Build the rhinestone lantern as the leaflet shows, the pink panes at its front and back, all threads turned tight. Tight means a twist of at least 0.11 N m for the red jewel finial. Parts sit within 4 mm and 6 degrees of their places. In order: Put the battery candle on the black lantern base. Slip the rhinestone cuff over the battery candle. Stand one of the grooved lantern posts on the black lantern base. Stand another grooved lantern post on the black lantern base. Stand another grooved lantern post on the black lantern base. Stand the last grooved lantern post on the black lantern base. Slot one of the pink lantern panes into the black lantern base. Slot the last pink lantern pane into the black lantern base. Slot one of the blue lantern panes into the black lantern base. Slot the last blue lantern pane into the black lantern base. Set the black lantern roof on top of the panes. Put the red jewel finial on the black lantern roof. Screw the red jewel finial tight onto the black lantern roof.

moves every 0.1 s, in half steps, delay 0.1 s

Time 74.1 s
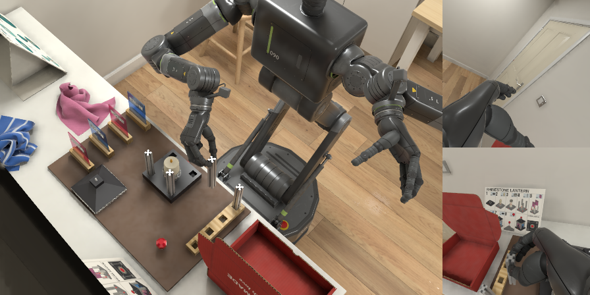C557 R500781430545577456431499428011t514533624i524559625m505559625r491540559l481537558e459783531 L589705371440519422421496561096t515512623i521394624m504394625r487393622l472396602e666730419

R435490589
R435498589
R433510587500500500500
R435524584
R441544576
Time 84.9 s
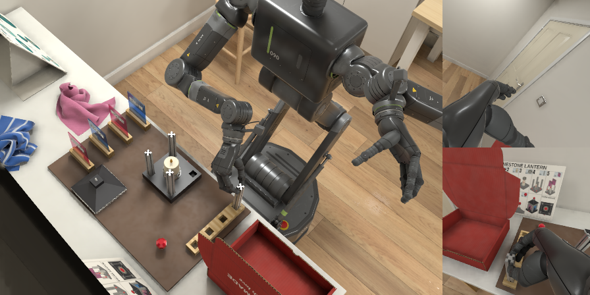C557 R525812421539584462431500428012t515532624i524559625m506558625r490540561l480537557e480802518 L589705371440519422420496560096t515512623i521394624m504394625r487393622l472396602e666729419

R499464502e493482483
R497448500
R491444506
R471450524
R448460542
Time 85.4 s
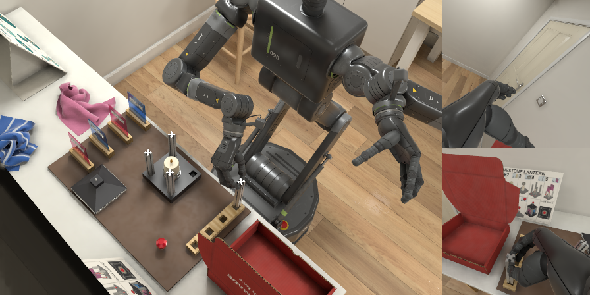C557 R525802422540583462431500428012t515532624i524559625m506558625r490540561l480537557e477797515 L589705370440519422420496560096t515512623i521394624m504394625r487393622l472396602e666729419

R425474557e448486563
R414488569e445486584
R409498573e448488601
R410504571500500500500e457488606
R417512566499500502500e467486606
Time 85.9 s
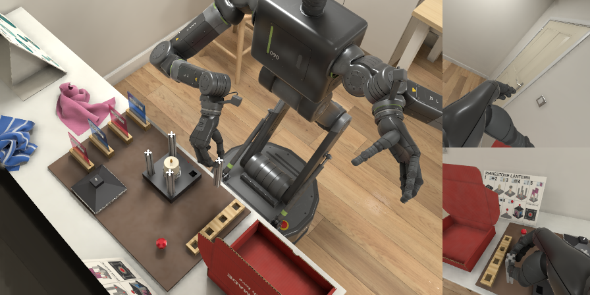C557 R504798438539583461431499428012t515532624i524559625m506558625r490540561l480537557e464794537 L589705371440519422421496561096t515512623i521394624m504394625r487393622l472396602e666729419

R427518558
R448526542
R471528524
R487520508
hold
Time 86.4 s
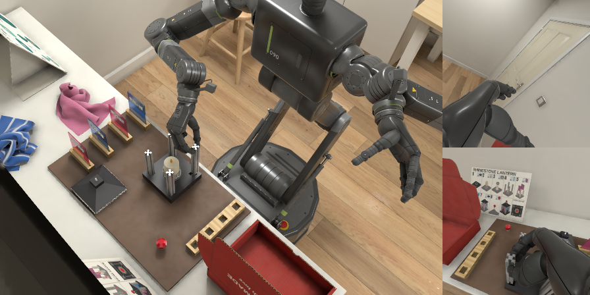C557 R491804448539584461431499428012t515532624i524559625m506558625r490540561l480537557e462793554 L589705371440519422420496561096t515512623i521394624m504394625r487393622l472396602e666730419

hold
hold
R499498502
R498498503500502500500
R496498502500506500500
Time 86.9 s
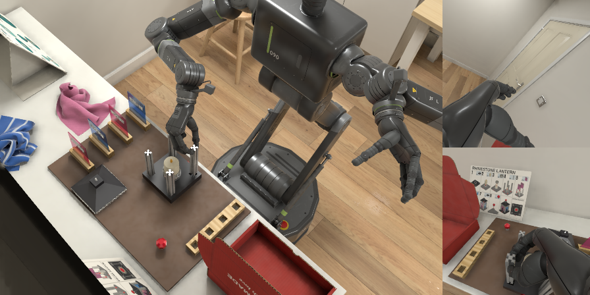C557 R491804448538584461430499428012t515532624i524559625m506558625r490540561l480537557e462793554 L589705371440519422420496560096t515512623i521394624m504394625r487393622l472396602e666730419

R497500500501512498500
R497500500501516498500
R497500500503516500500
R497500500503512500500
R497498500500508500500
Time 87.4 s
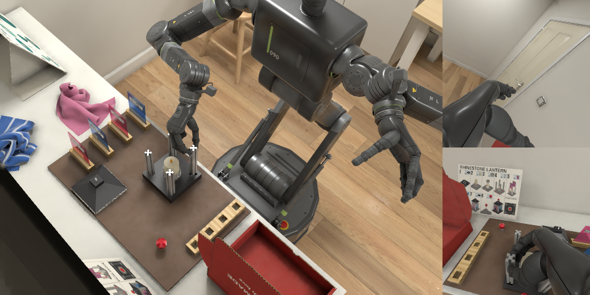C557 R490804448534584458422500437012t515532624i524559625m506558625r490540561l480537557e463795551 L589705371440519422420496560096t515512623i521394624m504394625r487393622l472396602e666730419

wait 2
R499500502
hold
R499500502
R499506502
R499512502
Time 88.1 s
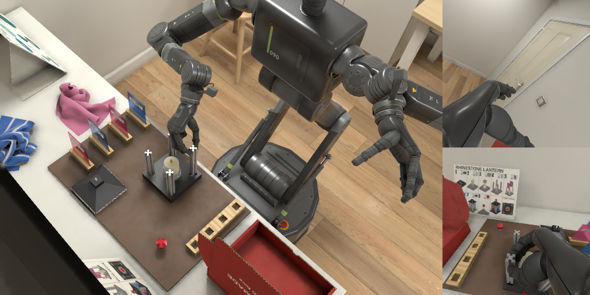C557 R490804448534584457421500438012t515532624i524559625m506558625r490540561l480537557e464795551 L589705371440519422420496560096t515512623i521394624m504394625r487393622l472396602e666730419

R499512502
R499508502
R498506503
R498508503
R497512500
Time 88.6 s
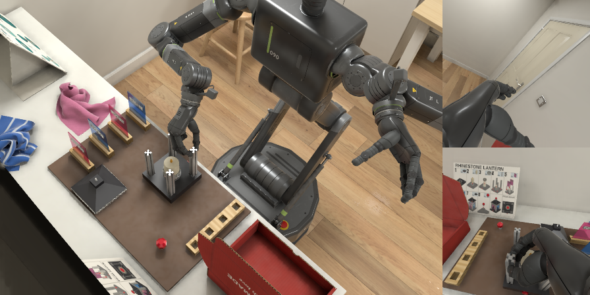C557 R490807448534584457421500438012t515532624i524559625m506558625r490540561l480537557e464796553 L589705371440519422420496560096t515512623i521394624m504394625r487393622l472396602e666730419

R497518500
R497518500
R497516500
R499510502
R499506502501500498500
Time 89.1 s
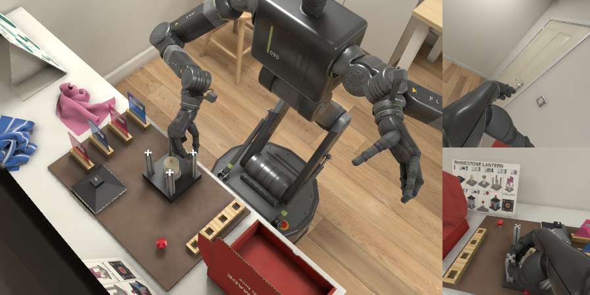C557 R490811448533584457421500438012t515532624i524559625m506558625r490540561l480537557e466798554 L589705371440519422420496560096t515512623i521394624m504394625r487393622l472396602e666730419

hold
hold
hold
Rt501508498i499495499m500496499l500499501
Rt499500500i500499500m500499500l500500501
Rt500499500i500501500m500501500l500501500
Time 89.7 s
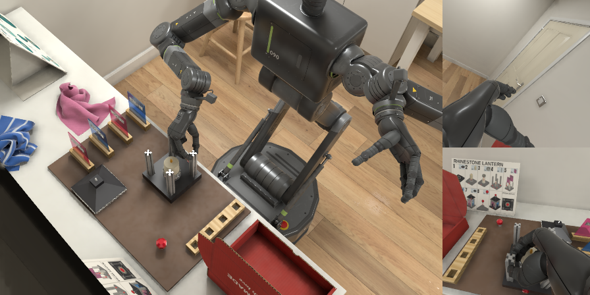C557 R490812448534584457421500438013t515531624i524559626m507558625r490540561l480537558e466798554 L589705371440519422420496560096t515512623i521394624m504394625r487393622l472396602e666730419

Rt500498500i500502500m500502500l500501499
Rt500498500i500502500m500503500
Rt500497500i500503500m500504500l501500500
Rt500493500i500509500m500510500r500500502l500500501
Rt500495500r500501503
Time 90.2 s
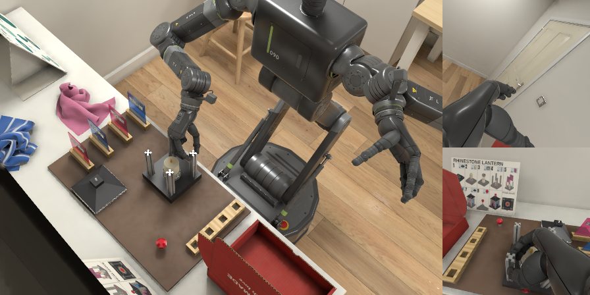C557 R490812448534584458421501438023t515527624i524565626m507564625r490540561l479538558e466798554 L589705371440519422420496560096t515512623i521394624m504394625r487393622l472396602e666730419

Rr500501503l500501501
Rr500500503
Rl500501501
Rr500500502
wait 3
R497498500
R497488500
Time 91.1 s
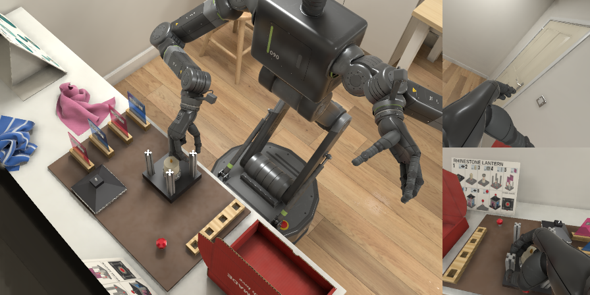C557 R490812448534584458421501438032t515523624i524570626m507570625r490540566l479539559e466798554 L589705371440519422420496560096t515512623i521394624m504394625r487393622l472396602e666730419

R499470502
R490454503e481478489
R473448503
R445452508500498503500
R415464513501496506500
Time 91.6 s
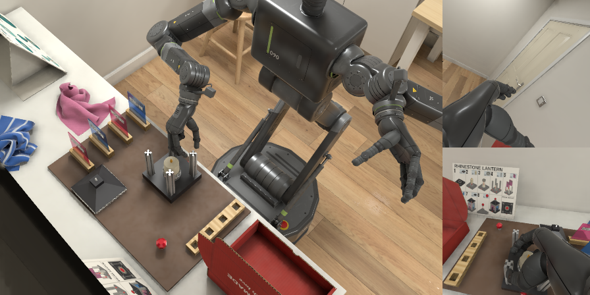C557 R487803449534584458421500438032t515523624i524570626m507570625r490540566l479539559e461792553 L589705371440519422420496560096t515512623i521394624m504394625r487393622l472396602e666730419

R392478517500496507500
R387490518501498506500
R385496517501498506500
R386502515500496507500
R384508516500496507500
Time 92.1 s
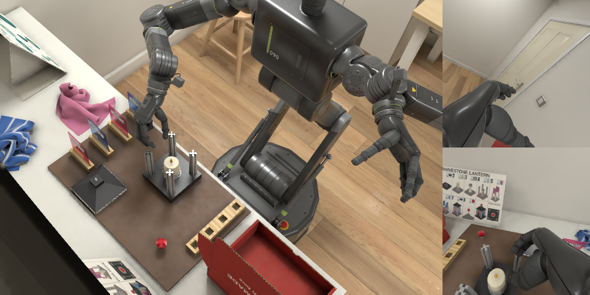C557 R460799452530586460424497436032t515523624i524570626m507570625r490540566l479539559e456783564 L589705371440519422420496561096t515512623i521394624m504394625r487393622l472396602e666730419

R385512517500498507500e491474523
R386512515500498507500
R386512515500498507500
R388514516501498506500
R386514515500498507500
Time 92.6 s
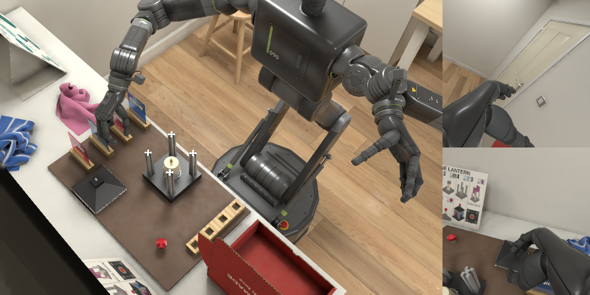C557 R430802456526588461426492433032t515523624i524570626m507570625r490540566l479539559e454778566 L589705371440519422420496561096t515512623i521394624m504394625r487393622l472396602e666730419

R389516515501496508500
R394516515
R410516512501498506500
R434516510
R462512505
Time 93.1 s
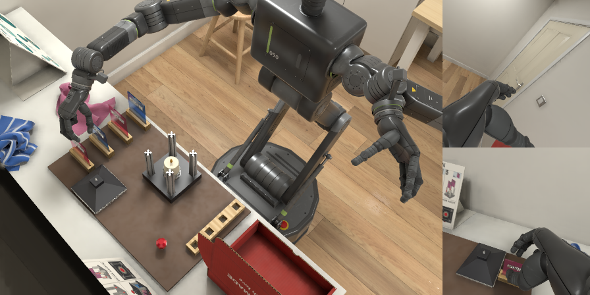C557 R403807460523590462428490431032t515523624i524570626m507570625r490540566l479539559e453777558 L589705371440519422420496560096t515512623i521394624m504394625r487393622l472396602e666730419

hold
R497500500
hold
hold
R502506501t500502500i500495499m500498500
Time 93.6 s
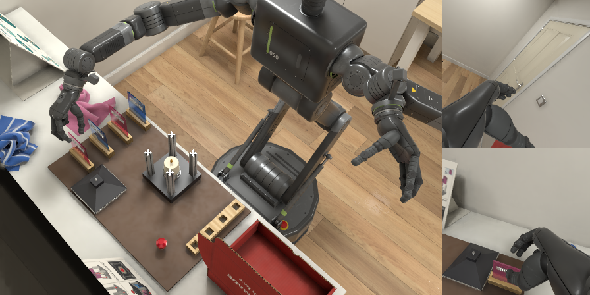C557 R400808460523590462428489431032t515523624i524570626m507570625r490540566l479539559e453777557 L589705371440519422420496560096t515512623i521394624m504394625r487393622l472396602e666730419

R500512503t500504500i500493499m500495500
R500522503t500504500i500494500
R500528503t500504500i500496500m500495500
R502528501t500504500i500496500m500495500
R500524500i500495500m500495500
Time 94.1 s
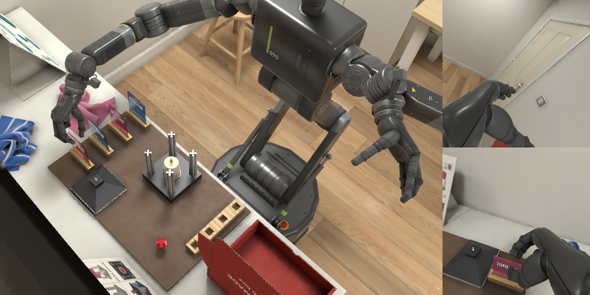C557 R400814460523590462428489431019t515529624i524562625m507563625r490540566l479539559e454779557 L589705371440519422420496560096t515512623i521394624m504394625r487393622l472396602e666730419

R500516500t500504500i500495500m500495500
R500510500t500504500i500495500m500495500
Rt500504500i500495500m500495500
Rt500504500i500495500m500495500
Rt500504500i500495500m500495500
